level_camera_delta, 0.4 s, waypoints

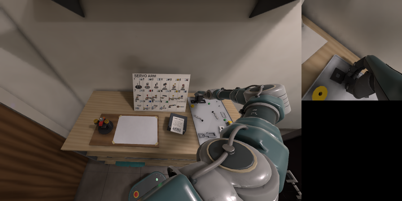R 407 682 566, 0 100 0, 4 0 100, 14, tips 15 31 125, 24 59 126, 6 60 125, -10 40 66, -21 40 59. Base. Head -29 50. Camera 701, 0 77 64, 100 0 0

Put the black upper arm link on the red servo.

R500487501499499501486t503531488i497485494m499488494r500500496l501501496 B500500500 E500500
